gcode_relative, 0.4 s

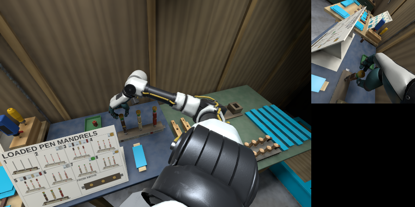R 429 -372 1006, -1 0 -100, 76 65 -1, 29, tips 16 24 124, 24 69 126, 6 68 125, -10 41 60, -22 40 54. Base. Head -58 45. Camera 33 -75 1552, 38 -60 -71, -85 -53 0

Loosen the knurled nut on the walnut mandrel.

G91 G1 X-1.1 Y0.0 Z0.0 A-0.1 B0.0 C-36.9 S28.7
M100 (index) -0.1 -1.9 -0.1
M100 (ring) 0.1 -0.5 5.0
M100 (little) -0.5 0.4 3.4
